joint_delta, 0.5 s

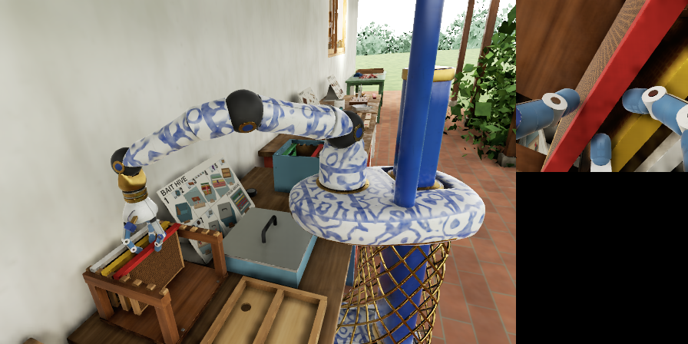R joints -35 67 -47 64 48 66 13, 643 131 170, 0 1 -100, 91 -41 -1, 40, tips 0 -28 146, 24 13 147, -24 13 146. Torso joints 595. Base. Camera 310 818 649, 1 -92 -38, -100 2 -8

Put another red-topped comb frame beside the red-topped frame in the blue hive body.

R500501501499500498500478t500512500i489494500m511495500 B500500500
